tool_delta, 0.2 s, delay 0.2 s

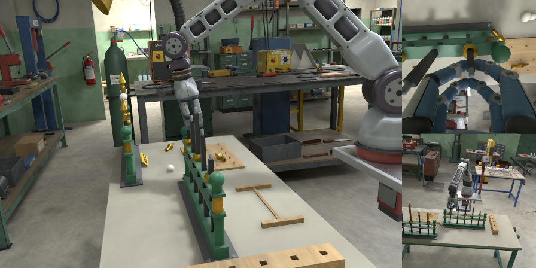R -37 271 1117, 16 99 6, -17 -3 98, 5, tips 18 -7 145, 18 14 145, -18 3 145, -18 -6 145. Base. Camera 505, -1 26 96, 100 5 0

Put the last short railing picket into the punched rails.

R502500510500500500495t500532478i501451459m500454458r500545460 B500500500
